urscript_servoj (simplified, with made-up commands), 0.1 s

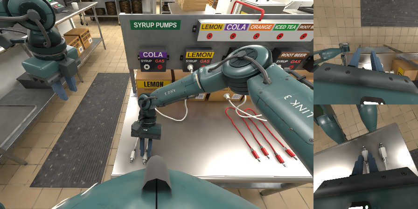R joints 93 -3 -129 77 -38 65 61, 327 44 22, -57 7 -82, 13 99 -1, 16. L joints 133 51 -121 115 -74 92 -48, 404 264 273, 5 20 -98, 97 -23 0, 30. Torso joints 351. Base. Head 0 46. Camera 110 -1 520, 70 0 -72, 0 -100 0
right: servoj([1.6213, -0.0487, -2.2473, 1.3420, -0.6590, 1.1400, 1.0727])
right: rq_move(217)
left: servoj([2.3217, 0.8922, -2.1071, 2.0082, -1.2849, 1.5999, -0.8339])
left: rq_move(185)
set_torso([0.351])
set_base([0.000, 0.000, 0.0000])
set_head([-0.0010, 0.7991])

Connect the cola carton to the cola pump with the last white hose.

right: servoj([1.6738, -0.0069, -2.2369, 1.4143, -0.6600, 1.1544, 1.0689])
right: rq_move(255)
left: servoj([2.3030, 0.8403, -2.1227, 2.0280, -1.2855, 1.5801, -0.6755])
set_head([-0.0027, 0.7975])
